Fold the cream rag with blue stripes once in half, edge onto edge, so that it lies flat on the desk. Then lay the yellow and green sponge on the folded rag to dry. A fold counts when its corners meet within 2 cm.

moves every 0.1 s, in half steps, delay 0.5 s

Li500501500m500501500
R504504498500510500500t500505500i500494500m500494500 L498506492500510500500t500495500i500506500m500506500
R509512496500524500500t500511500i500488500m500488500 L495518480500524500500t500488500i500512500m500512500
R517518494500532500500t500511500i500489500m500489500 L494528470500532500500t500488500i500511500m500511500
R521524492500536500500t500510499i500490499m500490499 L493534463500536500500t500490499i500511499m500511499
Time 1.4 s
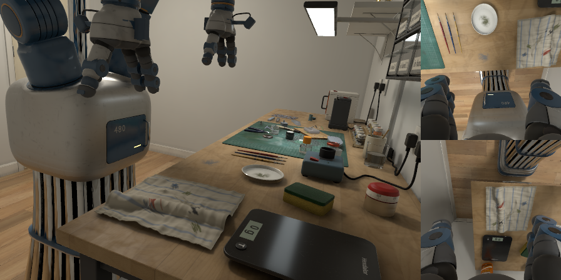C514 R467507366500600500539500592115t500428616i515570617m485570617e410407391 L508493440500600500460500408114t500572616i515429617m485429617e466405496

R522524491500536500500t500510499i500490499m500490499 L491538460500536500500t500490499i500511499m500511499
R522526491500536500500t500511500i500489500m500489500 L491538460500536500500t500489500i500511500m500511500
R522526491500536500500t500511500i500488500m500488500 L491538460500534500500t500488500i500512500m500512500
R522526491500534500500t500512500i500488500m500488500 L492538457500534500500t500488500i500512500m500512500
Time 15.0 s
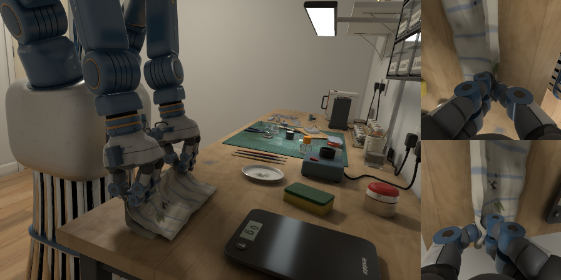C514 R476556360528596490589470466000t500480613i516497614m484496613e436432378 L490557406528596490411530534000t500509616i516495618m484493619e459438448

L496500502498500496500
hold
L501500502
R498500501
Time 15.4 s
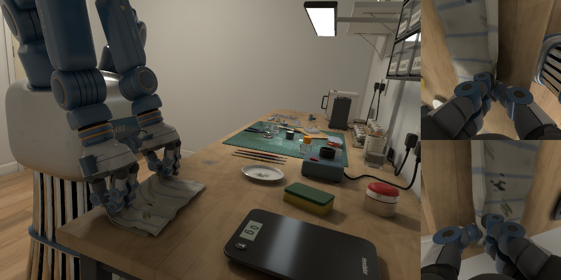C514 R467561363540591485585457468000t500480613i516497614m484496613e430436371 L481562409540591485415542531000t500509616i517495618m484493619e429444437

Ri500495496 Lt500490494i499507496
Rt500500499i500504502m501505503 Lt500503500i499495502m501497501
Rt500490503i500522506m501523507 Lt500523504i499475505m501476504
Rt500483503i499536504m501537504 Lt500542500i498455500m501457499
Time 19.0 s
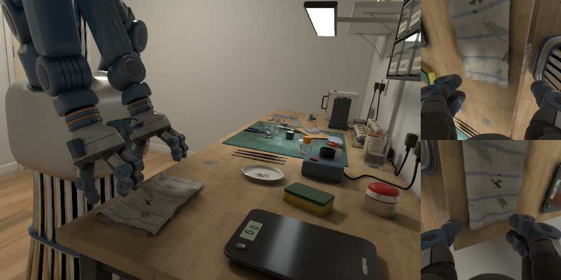C514 R462552365544588483583453469068t500445617i515536617m485535617e424430372 L476552411544588484417547530096t500566613i515448617m485448617e418440440

R513472485504500513500 L600500486480470510500
R513474485504500513500 L601506483480472510500
R514476484506500513500 L602508485482472509500
R518478482506500513500 L600506486482472509500e604528529
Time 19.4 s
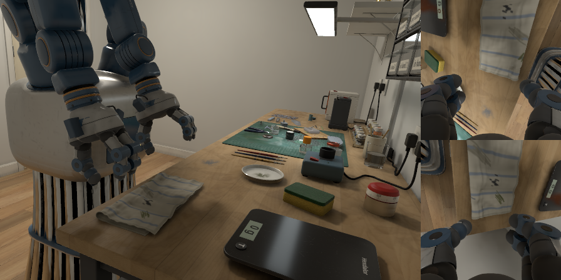C514 R462545365537592486586461468052t500461616i515536617m485535617e420422378 L484541410542589481411544511084t500555616i515448617m485448617e426428446

R517480480504500513500 L598506485482472509500
R517482480504500513500 L600506486482472509500
R520482481504500513500 L599508484480472510500
R519484480504500513500 L599506484480470510500
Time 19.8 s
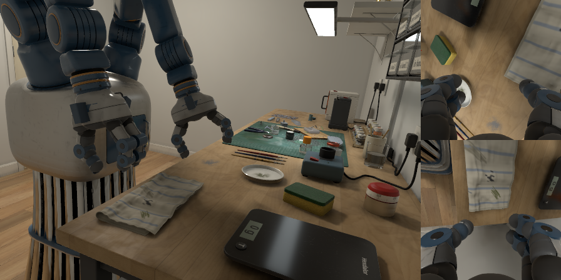C514 R464539361527596490590471467051t500462616i515536617m485535617e421417383 L506541406540589478409537484084t500554616i515448617m485448617e449430449

R519484480504500513500 L598506485482470509500
R518488482504500513500 L590506487481472507500
R517490485504500513500 L579504488481472507500
R512492488506500513500 L558502491482472509500
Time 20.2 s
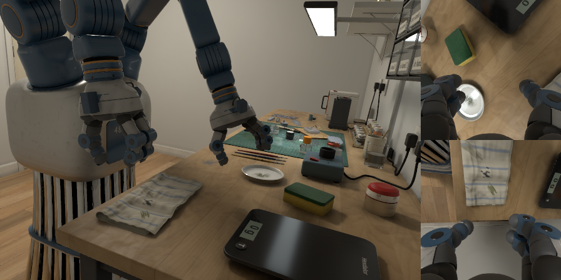C514 R468534357517598494592482466051t500462616i515536617m485535617e424417385 L529543403539589475412527460084t500554616i515448617m485448617e471437456

R507494492505500511500 L536502496482474509500
R503496496502500508500 L516500496488484504500
L504498498496494500500
hold
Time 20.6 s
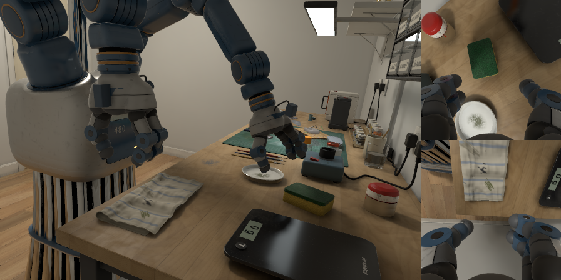C514 R473531353507600497593492465051t500462616i515536617m485535617e428419386 L549545400539588471422514438084t500554616i515448617m485448617e486450463

hold
hold
hold
R498500501 L509522491499502498500
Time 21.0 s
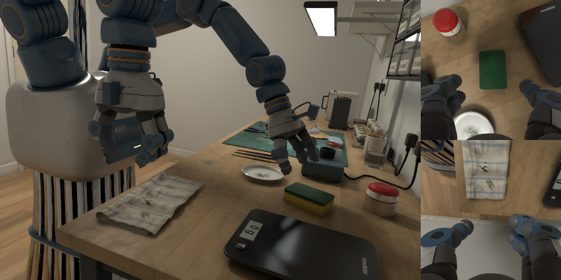C514 R474530351500600500594500465050t500462616i515536617m485535617e432421386 L557545399539587469433504426084t500554616i515448617m485448617e491457465

L518546482497502495500
L522564480497502495500
L521562483497502495500
L513550489
L506532495
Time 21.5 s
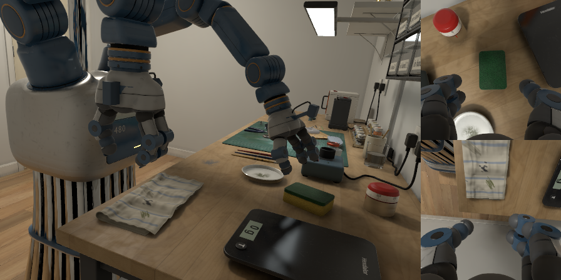C514 R474530351500600500594500465050t500462616i515536617m485535617e432421386 L557545399539586468433504426084t500554616i515448617m485448617e490457464

L503514496
L499504498
hold
hold
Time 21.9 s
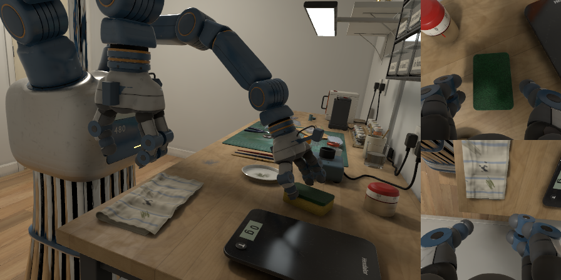C514 R474530351500600500594500465050t500462616i515536617m485535617e432421386 L561559395542585466432505427084t500554616i515448617m485448617e491473462

hold
hold
Lt500495500i500506500m500505500
Lt500489500i500511500m500511500
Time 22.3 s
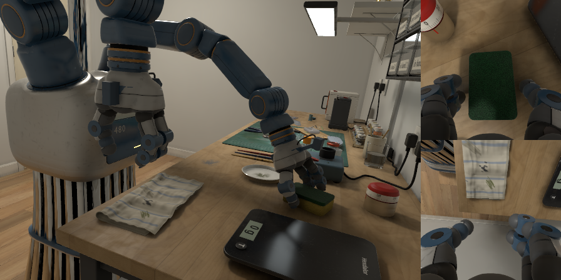C514 R474530351500600500594500465050t500462616i515536617m485535617e432421386 L562562394542584466432505427084t500554616i515448617m485448617e491480461

Lt500488500i500512500m500512500
Lt500489500i500512500m500512500
Lt500488500i500512500m500512500
Lt500493500i500506500m500506500
Lt500496499i500502499m500503499
Lt500495499i500504499m500505499
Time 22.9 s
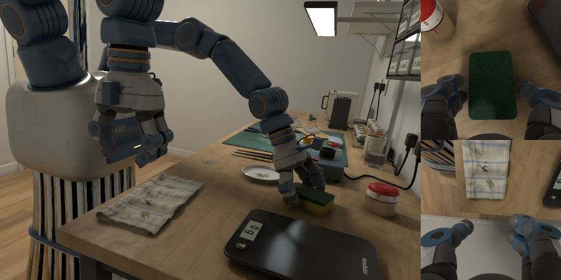C514 R474530351500600500594500465050t500462616i515536617m485535617e432421386 L562562394542584466432505427072t500548616i515454617m485453618e491480461

hold
Lt500495499
hold
Li500503500
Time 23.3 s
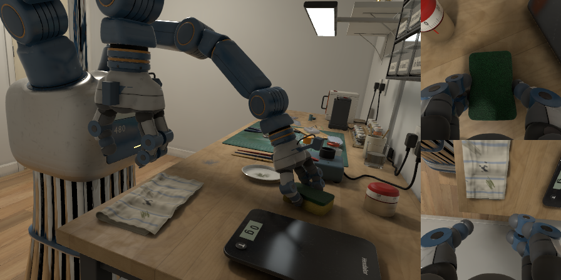C514 R474530351500600500594500465050t500462616i515536617m485535617e432421386 L562562394542584466432505427053t500539616i515463618m485462618e491480461

Lt500496499
L493484499500502500500m500504499
L481458498500504500500
L462440496500512500500i500503499
L440434496500524500500e503398523
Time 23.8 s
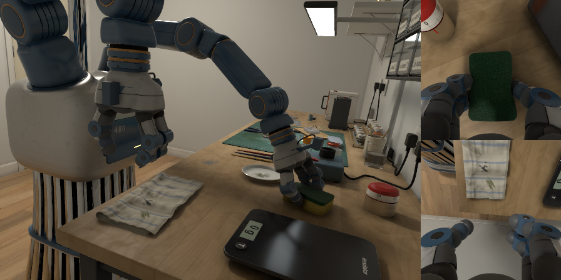C514 R474530351500600500594500465050t500462616i515536617m485535617e432421386 L562562394542584466432505427050t500537616i515465617m485464617e491480461

L419444493498534501500
L407466492498536501500
L399486490501536502500
L396496489503534501500i500502500
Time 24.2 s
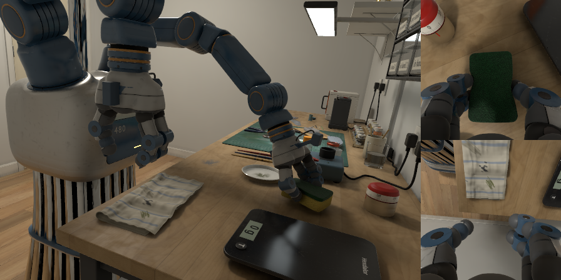C514 R474530351500600500594500465050t500462616i515536617m485535617e432421386 L560558394541584466430505428049t500536616i515465617m485464617e491474461

L396498489500534500500
L397500491500536500500
L397500491501536502500
L397500491501534502500
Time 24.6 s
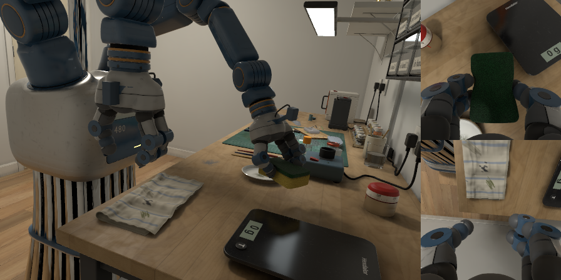C514 R474530351500600500594500465050t500462616i515536617m485535617e432421386 L544546393533584457416504445048t500536616i515466617m485465617e490453466

L397502491498534501500
L397504491500534500500
L404518492500534500500
L420536492500536500500
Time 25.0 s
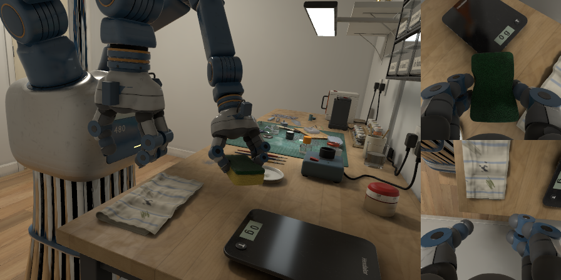C514 R474530351500600500594500465050t500462616i515536617m485535617e432421386 L521546390520584450405505469048t500536616i515466617m485465617e487445466

L439548494501534502500
L461550497501530502500
L477542498498522501500
L487528500
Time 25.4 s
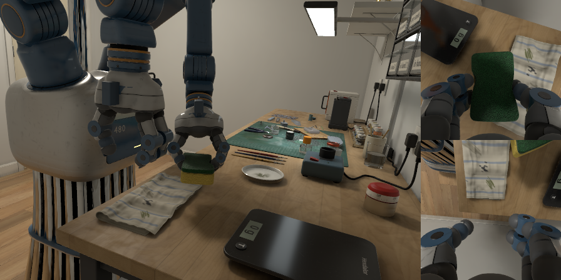C514 R474530351500600500594500465050t500462616i515536617m485535617e432421386 L498546388507584447400505495048t500536616i515466617m485465617e483441465

L493516499500502500500
hold
hold
hold
